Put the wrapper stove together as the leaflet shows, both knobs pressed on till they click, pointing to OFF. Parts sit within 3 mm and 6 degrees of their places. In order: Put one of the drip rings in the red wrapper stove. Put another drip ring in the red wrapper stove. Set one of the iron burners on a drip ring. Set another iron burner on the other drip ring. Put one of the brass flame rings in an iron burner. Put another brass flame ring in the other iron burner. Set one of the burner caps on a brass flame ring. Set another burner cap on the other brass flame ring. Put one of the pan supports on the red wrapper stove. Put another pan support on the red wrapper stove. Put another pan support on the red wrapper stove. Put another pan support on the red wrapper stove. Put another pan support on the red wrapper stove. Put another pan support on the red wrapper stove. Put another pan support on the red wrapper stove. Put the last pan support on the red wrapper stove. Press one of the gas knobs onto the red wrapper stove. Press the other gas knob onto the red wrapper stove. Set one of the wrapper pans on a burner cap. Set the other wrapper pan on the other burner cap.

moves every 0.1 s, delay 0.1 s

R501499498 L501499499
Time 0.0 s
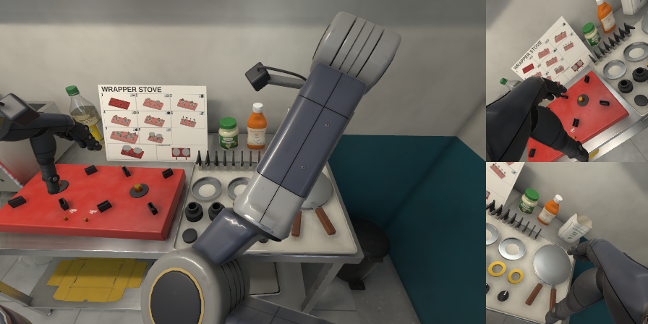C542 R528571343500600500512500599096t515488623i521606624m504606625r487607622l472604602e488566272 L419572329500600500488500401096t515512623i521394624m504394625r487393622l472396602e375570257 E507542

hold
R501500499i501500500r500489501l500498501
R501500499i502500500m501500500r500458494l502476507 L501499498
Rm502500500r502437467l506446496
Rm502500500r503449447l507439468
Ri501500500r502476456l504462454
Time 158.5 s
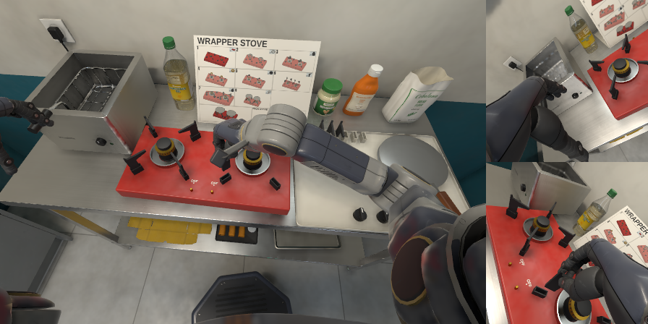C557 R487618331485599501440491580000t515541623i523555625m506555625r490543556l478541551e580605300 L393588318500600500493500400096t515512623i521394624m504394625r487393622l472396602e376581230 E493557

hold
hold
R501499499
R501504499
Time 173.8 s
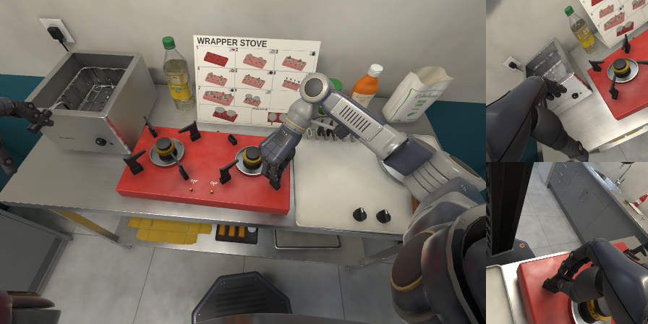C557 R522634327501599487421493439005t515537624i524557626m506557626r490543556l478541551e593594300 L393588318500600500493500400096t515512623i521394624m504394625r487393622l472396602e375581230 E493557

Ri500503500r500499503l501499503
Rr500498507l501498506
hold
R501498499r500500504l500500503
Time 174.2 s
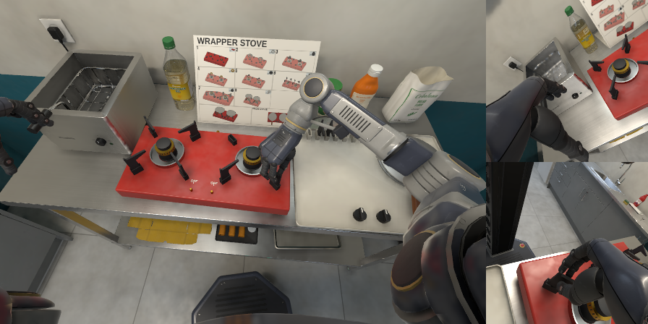C557 R522634327501599486421493439012t515533624i524561626m506560626r490542560l478540555e593594300 L393588318500600500493500400096t515512623i521394624m504394625r487393622l472396602e375581230 E493557

R501489499r500500502l500500502
R502480501t500497501i500503500m500503500r500500502
R507476507502503501500
R515477515504506502500t500498500i500502500r500499501l501500501
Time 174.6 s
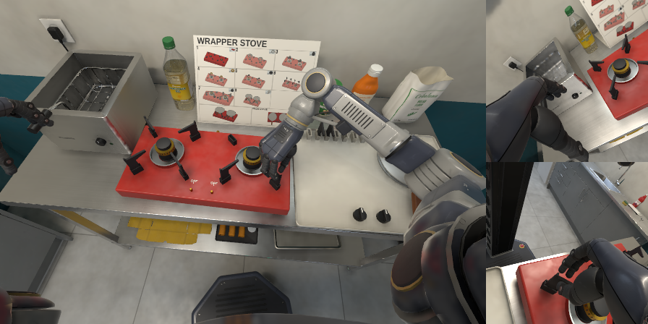C557 R522631327501599487421493439013t515533624i524561626m506561626r490541564l478540558e594593301 L393588318500600500493500400096t515512623i521394624m504394625r487393622l472396602e375581230 E493557

R525489526507511504500e515493491
R534503536510515505500
R539511542512517504500
R540514543512517503500
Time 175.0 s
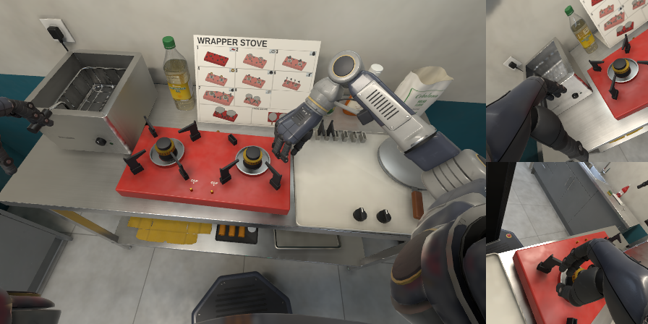C557 R532625339495600497413494452018t515531624i524563626m506563626r490540566l479539559e600590297 L393588318500600500493500400096t515512623i521394624m504394625r487393622l472396602e375581230 E493557

R539514544513518503500e508504487
R538514544513518502500e506503489
R538514544514518501500e502505492
R537514544514518500500e500505495
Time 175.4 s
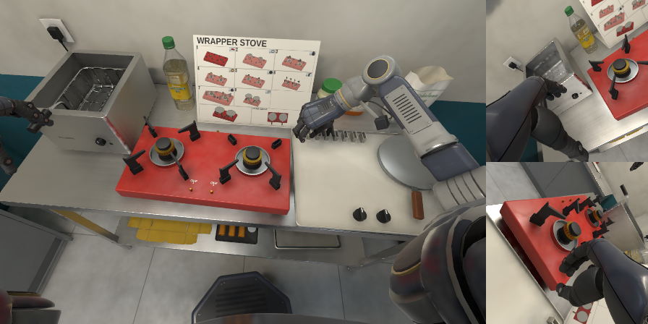C557 R549631360492598518403497476018t515531624i524563626m506563626r490540566l479539559e603593290 L393588318500600500493500400096t515512623i521394624m504394625r487393622l472396602e375581230 E493557

R535514540512516499500
R530514534511514499500
R521513525508511498500
R512510516505507499500
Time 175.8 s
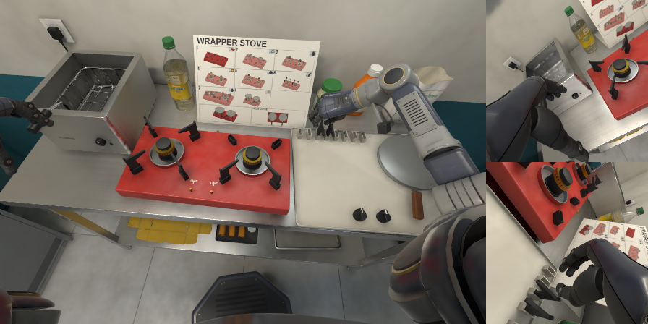C557 R564637377498594534400499498018t515531624i524563626m506563626r490540566l479539559e602595289 L393588318500600500493500400096t515512623i521394624m504394625r487393622l472396602e375581230 E493557

R505505507503503499500
hold
R499499499501500500500
hold
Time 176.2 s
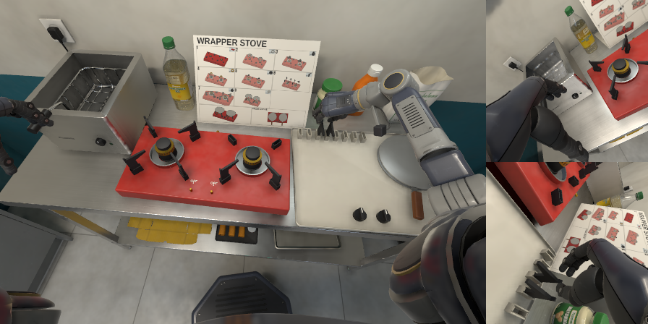C557 R569640384503591540400500507018t515531624i524563626m506563626r490540566l479539559e601596289 L393588318500600500493500400096t515512623i521394624m504394625r487393622l472396602e375581230 E493557

R500501499
R499507499
R499513499t500501500i500499500m500499500
R499515499t500505499i500497499m500497499r500500499
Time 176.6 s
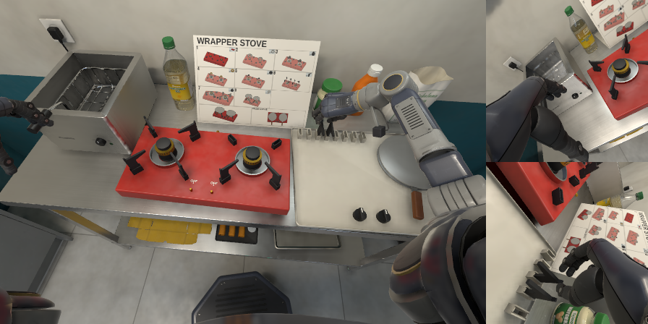C557 R568642384503591541400500507018t515531624i524563626m506563626r490540566l479539559e601597289 L393588318500600500493500400096t515512623i521394624m504394625r487393622l472396602e375581230 E493557

R500514499t500501500i500499500m500499500r499500500
R500508498t500504499i500498499m500498499
Rt501507498i499496499m500497498r500501498l500500498
Rt500499500i500499500m500499500r500500501l500499500
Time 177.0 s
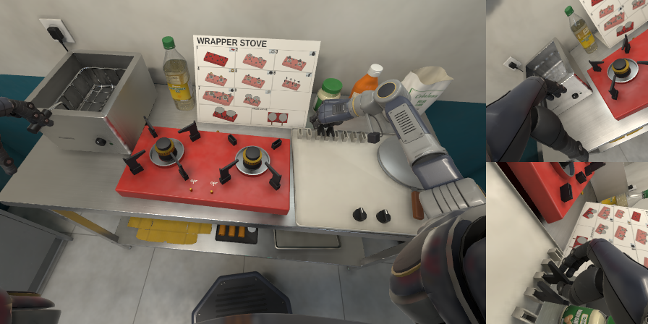C557 R568648384503591541400500507013t515533624i524562625m506562625r490540566l479539559e599599289 L393588318500600500493500400096t515512623i521394624m504394625r487393622l472396602e375581230 E493557

Rt500500501i500498501m500497501r500500501l500500501
Rt499499502i500498501
Rt500502501i500496500m500496500
Rt500504500i500494500m500495500
